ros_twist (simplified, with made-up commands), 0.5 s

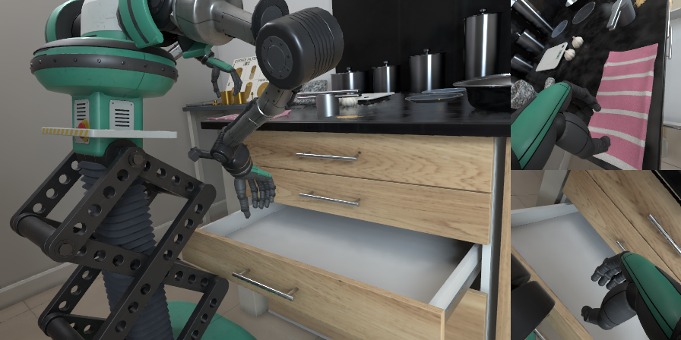R 240 -169 634, 5 2 -100, 95 31 6, 43, tips 15 18 124, 21 76 125, 4 76 125, -13 76 122, -27 78 109. L 549 220 912, -1 -1 -100, -63 78 0, 42, tips 15 -18 124, 21 -75 126, 4 -75 125, -13 -77 121, -28 -78 109. Base. Camera -387 -826 955, 68 69 -24, 69 -72 -11

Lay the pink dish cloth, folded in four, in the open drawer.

right_twist: {linear: {x: 0.154, y: 0.088, z: 0.151}, angular: {x: -0.03, y: 0.07, z: 0.33}}
right_gripper: {position: 0.042}
right_thumb: {thumb_x: 0.000, thumb_y: 0.000, thumb_z: 0.000}
right_index: {index_x: 0.000, index_y: 0.000, index_z: 0.000}
right_middle: {middle_x: 0.000, middle_y: 0.000, middle_z: 0.000}
right_ring: {ring_x: 0.000, ring_y: 0.000, ring_z: 0.000}
right_little: {little_x: 0.000, little_y: 0.000, little_z: 0.000}
left_twist: {linear: {x: 0.029, y: -0.044, z: -0.007}, angular: {x: 0.00, y: -0.01, z: -0.43}}
left_gripper: {position: 0.043}
left_thumb: {thumb_x: 0.000, thumb_y: 0.000, thumb_z: 0.000}
left_index: {index_x: 0.000, index_y: 0.000, index_z: 0.000}
left_middle: {middle_x: 0.000, middle_y: 0.000, middle_z: 0.000}
left_ring: {ring_x: 0.000, ring_y: 0.000, ring_z: 0.000}
left_little: {little_x: 0.000, little_y: 0.000, little_z: 0.000}
cmd_vel: {linear: {x: 0.000, y: 0.000}, angular: {z: 0.000}}
